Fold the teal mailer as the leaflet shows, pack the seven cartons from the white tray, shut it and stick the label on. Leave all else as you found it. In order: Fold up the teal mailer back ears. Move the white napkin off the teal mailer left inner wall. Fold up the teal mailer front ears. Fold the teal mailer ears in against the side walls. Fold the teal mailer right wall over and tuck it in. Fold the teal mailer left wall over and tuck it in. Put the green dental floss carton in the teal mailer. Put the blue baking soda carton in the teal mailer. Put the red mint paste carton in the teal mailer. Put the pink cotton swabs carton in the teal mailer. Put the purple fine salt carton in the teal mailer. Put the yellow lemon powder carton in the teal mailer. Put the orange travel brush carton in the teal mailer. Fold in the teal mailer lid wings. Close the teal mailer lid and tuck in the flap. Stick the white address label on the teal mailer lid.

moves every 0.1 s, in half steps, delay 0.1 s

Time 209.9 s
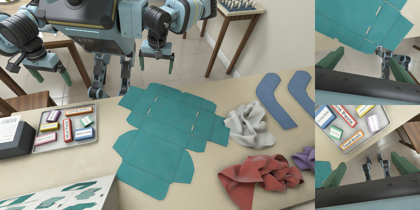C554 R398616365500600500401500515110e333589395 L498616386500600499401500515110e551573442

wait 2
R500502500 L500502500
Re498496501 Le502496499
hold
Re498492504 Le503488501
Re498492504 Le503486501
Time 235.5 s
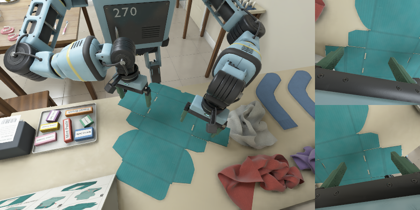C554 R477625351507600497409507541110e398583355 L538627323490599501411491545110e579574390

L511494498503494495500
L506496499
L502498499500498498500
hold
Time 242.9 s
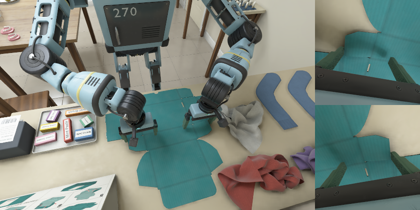C554 R483649323506600502403506477110e410582353 L545648338494600499403493475110e587586404

R496496499 L504496501
R481506495 L518506504
R481506495500498500500 L519506505
R492502498
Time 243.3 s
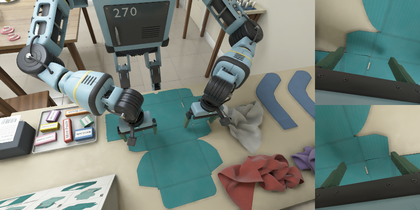C554 R481648323508600502403509477110e408582353 L546647338492600498403492475110e589585405

R500500502500500500500
hold
R498502500500500500492 L502502499500500500492
R497510497 L504510501
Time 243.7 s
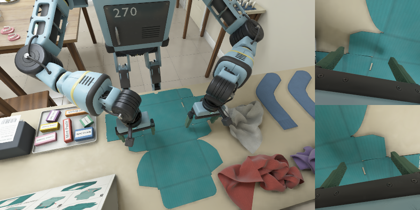C554 R480648323508600502403508476110e407582353 L547647338491600498404491475110e589585406

R493518496500500500487 L508518502500500500490
R491522496 L510522502
R491522494500500500486 L510520502500498498486
R493514496 L507514504
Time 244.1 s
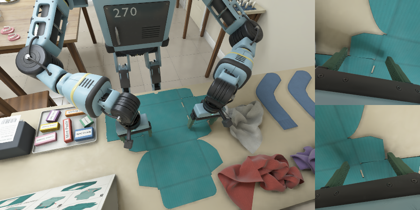C554 R479651322508600502403508476094e406584354 L548650338491600498404491475094e589586406

R496506499 L504506501
R508502502 L494502499
R516500504 L484500496
R516494504 L486494497
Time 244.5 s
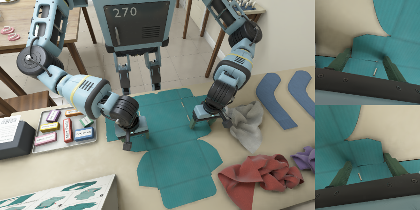C554 R478653322508600502403508476080e407584354 L549652339492600498404492474080e589587407

R514486503501500496500 L488486497499502504500
R513474505503500488500 L486476497495502511500
R515466506505500481500 L484466496493500519500
R519458507507500471500 L481458495493500527500
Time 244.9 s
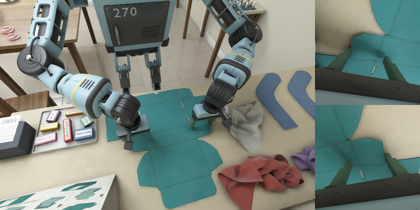C554 R479650322509600503403509477081e406584354 L548650338491600498404491474081e590586407

R523454508508498465497 L477454494492502535497e524492522
R527454508509498461500 L472454495491502539500e523496524
R529458509509500461492 L471460493491500539492e519504525
R523466506509500463500e469510511 L475468494491500537500
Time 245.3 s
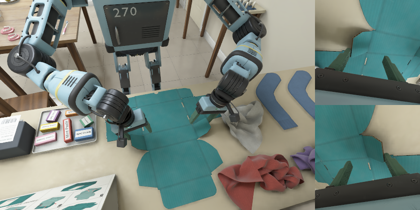C554 R483641323531595508408532477078e399584355 L545640338470595492408469476079e594585411

R521472505509500463484e474512512 L477470494489500536484
R525478506508500465500 L473478492490500535500
R531490507509500469480 L469490491493500531480
R541504510507500479500 L461506491495500521500
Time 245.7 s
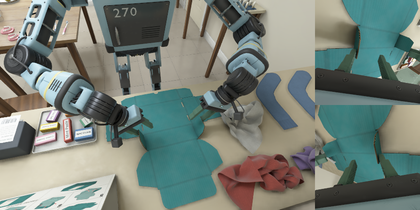C554 R488635324555583513420556480055e393587358 L539634336446583486420444479055e596587416

R545522511502500490482 L455522489498500510482
R537538509 L461538491499500504500
R527548507500500500497 L471548493500500502497
R521554507 L481556495
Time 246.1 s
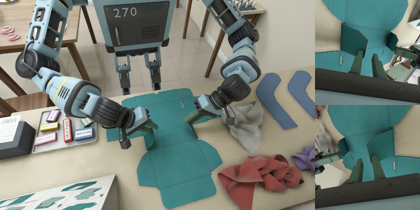C554 R496639326562577515426564482022e398592360 L531638334438577484426436481023e592592415

R517554506 L484552496
R508534502 L492534498
R502512500 L498512500
hold
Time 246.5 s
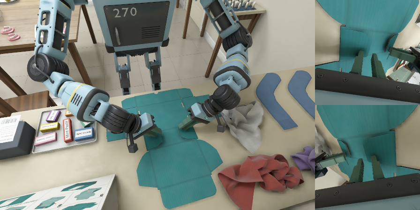C554 R500649327562577516425564482020e403596362 L528648333438577484426436481020e587597414

hold
R486466497498500508500 L514464503502500490500
R471432493496500516507 L529428507505500481508
R456418485492500523500e471438468 L549416510506500475500
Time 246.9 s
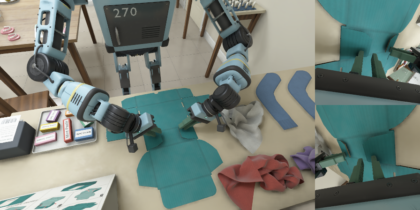C554 R499647327560578515424562482020e402595361 L529646334440578485424438480020e589595414

R443436488493500529540 L563436519509500471540
R432452500493500531540 L579454531508500467536e541444508
R431470521493500531540 L588472544508500465500
R446484555493500529540 L591484559510500465500
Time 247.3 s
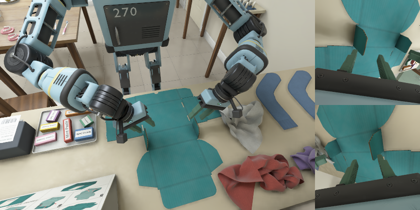C554 R487632325544589511413545479055e395583356 L542631338458590489413456477057e597584414

R465496584494500525540 L588498569510500465500
R472506598494500523500 L589514567510500467500
R470512598496500524500 L590528563509500469500
R467520595497500522500e493506504 L589538558509502471500
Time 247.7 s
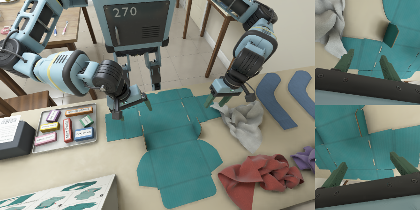C554 R478630341526596505406526477110e389580356 L561630351482598495405481475064e606577422

R465528593495500519500e492510506 L582538551507502473500
R464534590496500518500e496518509 L552524533504500482500
R466534582498500516500 L518510512
R480522551
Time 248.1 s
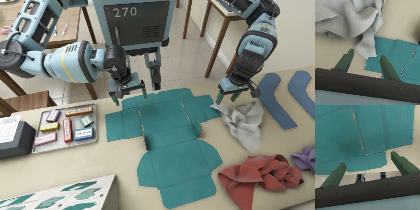C554 R471636361511599502403511477110e388583358 L577637362500600500403500475064e610575430

R494508517
hold
R500500500
L501504502500500500478
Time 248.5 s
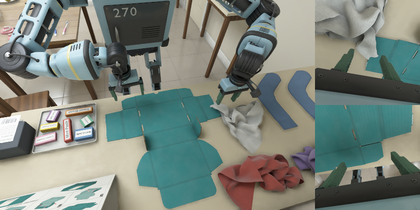C554 R468639368507600502403507477110e388585359 L577638362500600500403500475064e610575430

L515532514
L526560527
L523562524
L512546511
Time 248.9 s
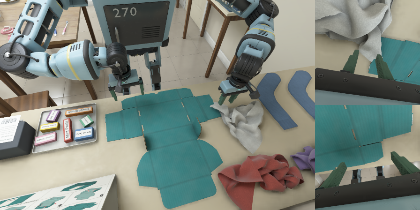C554 R468639368507600502403507477110e388585359 L580644365501600500403501475042e611576434

L501536502e498506500
L498530500
L500516500
hold
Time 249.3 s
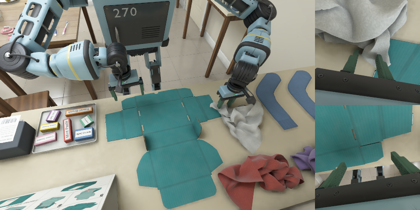C554 R468639368507600502403507477110e388585359 L582652366500600500403500475042e610578434

L500510502502500500500
hold
hold
L501510502502500499497
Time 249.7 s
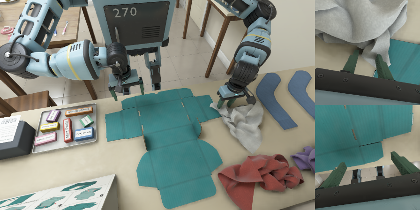C554 R468639368507600502403507477110e388585359 L582652366499600499403499475042e610578435

hold
hold
L501508502500500498497
hold
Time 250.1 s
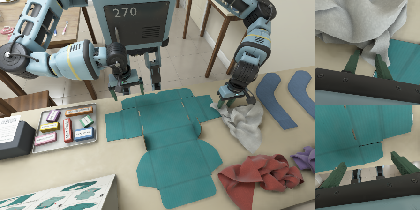C554 R468639368507600502403507477110e388585359 L582652366499600500403499475039e610578434

L501508502502498499497
hold
L501508502503500497497
hold
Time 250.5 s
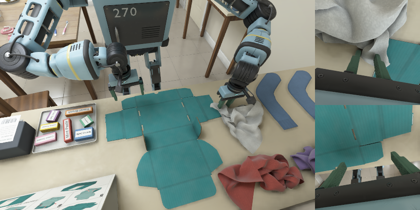C554 R468639368507600502403507477110e388585359 L582652366499600499403499474033e610578435

L501508502500500498497
hold
L501506502502500499497
L501506502502500499500
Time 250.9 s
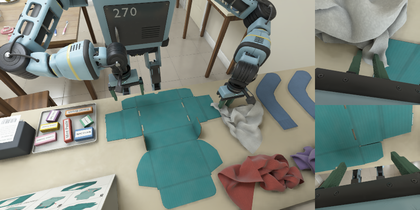C554 R468639368507600502403507477110e388585359 L582652366499600499403499475027e610578435

L502506500500500498497
hold
L503506503502500499497
hold
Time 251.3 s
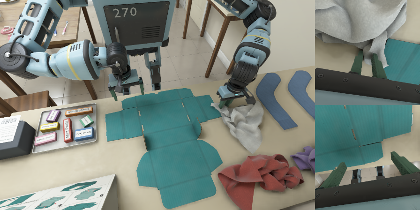C554 R468639368507600502403507477110e388585359 L581653366500600499403499475022e610578434

L501506502500500498497
hold
L503506503502498499497
hold
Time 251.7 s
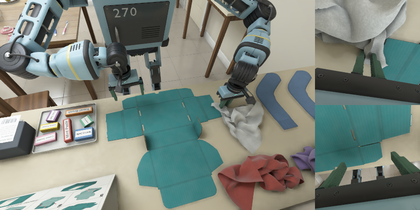C554 R468639368507600502403507477110e388585359 L582653366500600499403500475016e610578434

L502506500500500500497
hold
L501506502502500499497
hold
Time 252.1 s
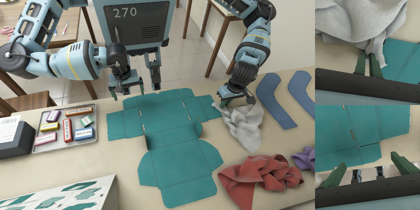C554 R468639368507600502403507477110e388585359 L582653366499600499403499475011e610578435

L501506502500500498497
hold
hold
hold
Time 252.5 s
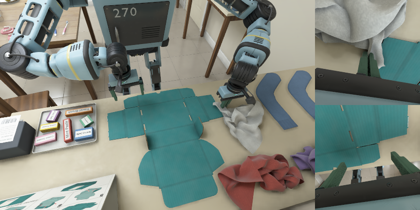C554 R468639368507600502403507477110e388585359 L582653366500600499403500475002e610578434

hold
R522516478499498504500 L501506502502500500508
R544534455498498508500
R552540447498498510500 L502506500502500500508
R545538451496498507500
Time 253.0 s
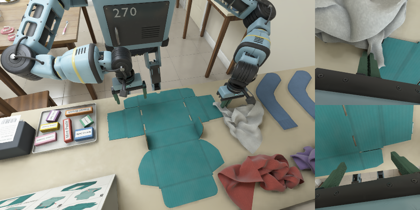C554 R472642363504600502403504476110e393586358 L582653366500600499403499475003e610578434

R530536468497500505500
R514534485
R505532495
R500528498
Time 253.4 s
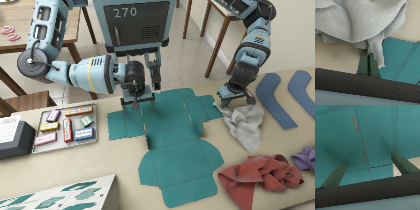C554 R479650356500600500403500476110e403589357 L582653366499600500403499475004e610578434

R500518500
hold
hold
L506498501500500498504
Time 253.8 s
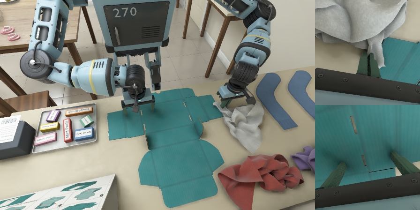C554 R479653356500600500403500476109e403590358 L582653366499600500403499475004e610578434

L510490502
L515488499
L523490497
L528492494
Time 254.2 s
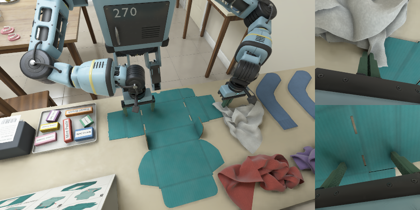C554 R479653356500600500403500476109e403590358 L583651366500600500403500475003e611578435

R500506500 L528490494500500500504
L523486491
L519484490
L512490493
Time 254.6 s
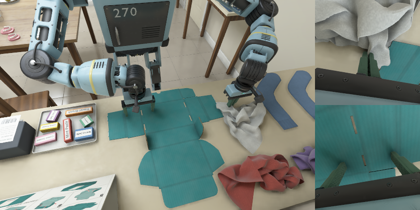C554 R479653356500600500403500476109e403590358 L589649365500600500403500475002e612576436

hold
hold
hold
L514484491
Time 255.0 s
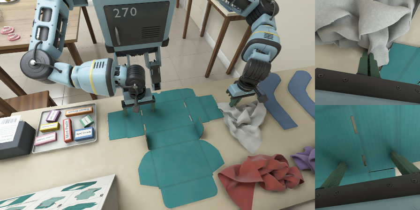C554 R479653356500600500403500476109e403590358 L590648364499600500403499475003e612575436

L525470481
L527464472
L519468465
L511474455500500498500
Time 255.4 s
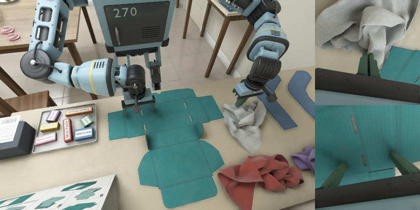C554 R479653356500600500403500476109e403590358 L594641360500600500403500475002e612574434

L506480448
L503486445
L502492447
L501506451
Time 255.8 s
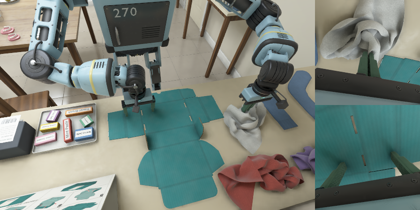C554 R479653356500600500403500476109e403590358 L596637349500600500403500475002e609574425

L502522459
L501530463e476506463
L499530469
L498518481500500500500
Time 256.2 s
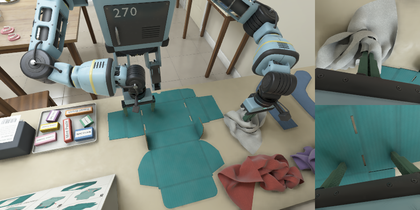C554 R479653356500600500403500476109e403590358 L596642340500600500403500474002e603576417

hold
L500500498
hold
hold
L500500500500500500528
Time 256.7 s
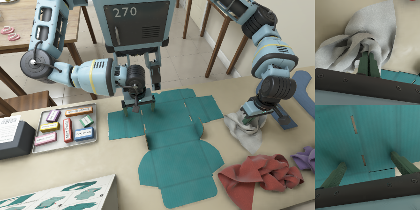C554 R479653356500600500403500476109e403590358 L596643339500600500403500475002e601577414

hold
hold
hold
hold
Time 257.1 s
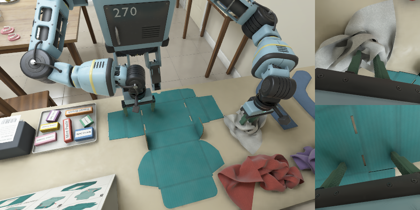C554 R479653356500600500403500476109e403590358 L596643339500600500403500475030e601576414

hold
L498494501500500500540
L486464509500500500540
L471434518500500502540
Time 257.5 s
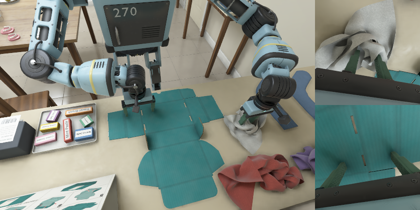C554 R479653356500600500403500476109e403590358 L595642339500600500403500475045e602576414

L445444534499500504540
L422472549499500504540
L410488557499500504529
L408490558501502504500
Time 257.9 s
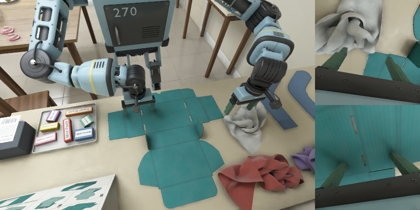C554 R479653356500600500403500476109e403590358 L582632347498600499403498475102e606574420

L408490556501502506500e508502516
L410492559
L411496561499500504500
R498500501e497492497 L413504563499500504500
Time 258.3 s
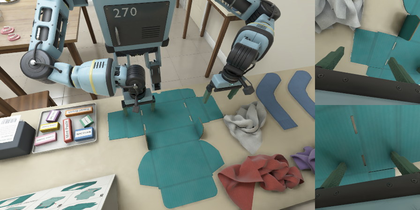C554 R479653356500600500403500476109e403590358 L562630360496600498403495476110e608575424

R491474512500498498500 L422520568501500504500
R481444526501500496500 L431534572
R466448549502502492500 L437544573
R456472563502502490500 L442548570
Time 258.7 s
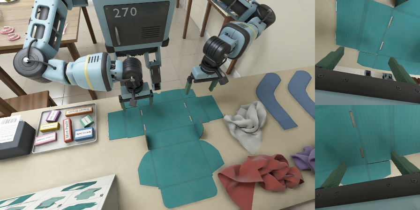C554 R476646360502600500403502476110e400587357 L546635375494600498403494475110e607580427

R467514554504502493500 L457560551
R484544531 L473568528500500502500
R495550513502500499500 L489560510
R500536502e499510506 L498542501e496510501
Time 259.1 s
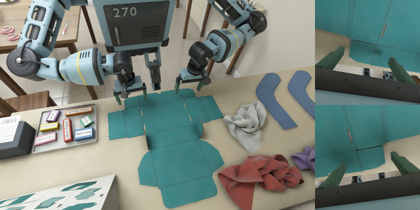C554 R470650370506600502403506477110e391590361 L538649384493600498403493475110e604587430

R500518500e502502500 L498522500
hold
hold
hold
L502504500
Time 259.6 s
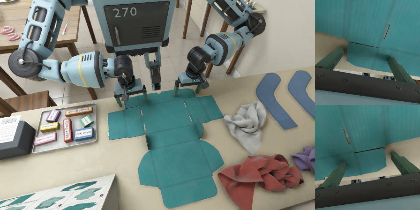C554 R470653369506600502403506477110e391591362 L538653384493600498403493476110e603589430

L500506500
L500508500
hold
hold
R510504502 L494504499500502502500
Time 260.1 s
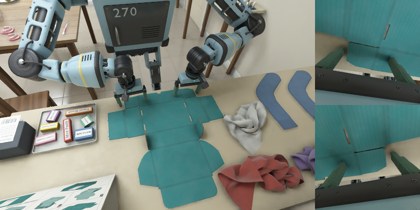C554 R470653370506600502403506477109e391591362 L538653384494600498403494476110e603589430

R518502504 L487500495
R525500506 L481500493499502504500
R524500504 L483500494
R514500501
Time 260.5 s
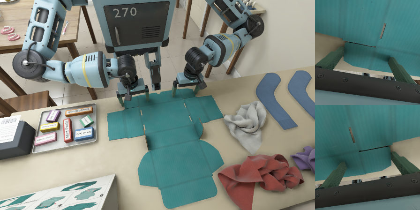C554 R473653370505600502403505477110e394592361 L536653383495600499403494477110e602590428

R514500503
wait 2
R512498503
L488496497
R510492502 L488492497
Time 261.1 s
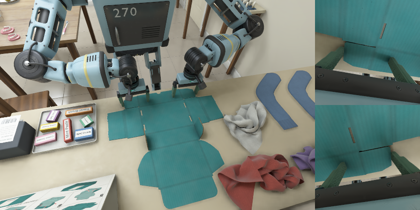C554 R473653370504600501403504477110e395592361 L536653383495600499403495476110e601590428

R510488502 L490488498
R512484503 L490486498
R512482503 L488484499499502506500
R511482505501500494500 L488482499
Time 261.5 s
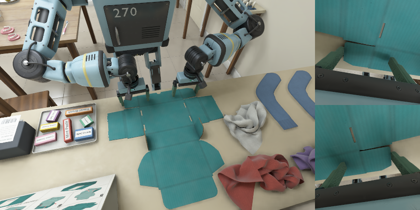C554 R473652370505600501403505477110e395592361 L536651383495600499403495476110e601590427

R511482505502500492500 L488482497498500508500
R511482505 L488482497
R510484502502498492500 L490484498
R496494499501498494500 L504496501
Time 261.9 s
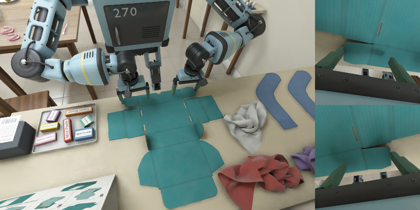C554 R474648370506600502403506478110e394591360 L535647383493600498403493476110e602589427

R481506495 L519506505
R482508496 L519508505
R492502498500500500500 L508502502
hold
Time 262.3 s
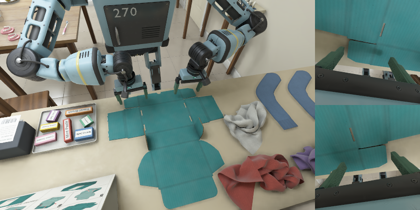C554 R472648370509600502403509477110e391590361 L538647384492600498403492477110e604587430

hold
R496510499500500500492 L504510501500500500492
R492520498500500500484 L510520502500500500484
R491524496e491500504 L512524503
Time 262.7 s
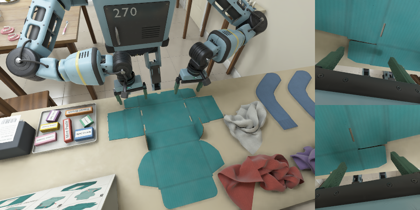C554 R471649369508600502403509477102e390590361 L538648384491600498403491477103e604587430

R491520494500502500486 L510522500500502500486
R493512496 L508514500
R496508501
R506502501 L494500499
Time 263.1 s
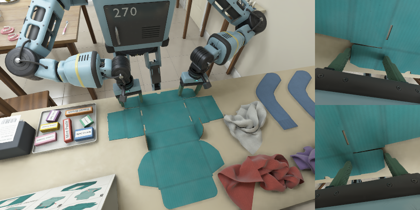C554 R469653369508600502403508478080e389591362 L540652384491600498403491478080e605588432

R516500504 L484500496
R516494504 L486496497
R514486503499500496500 L488486497
R514474503501498488500 L486474497497500512500
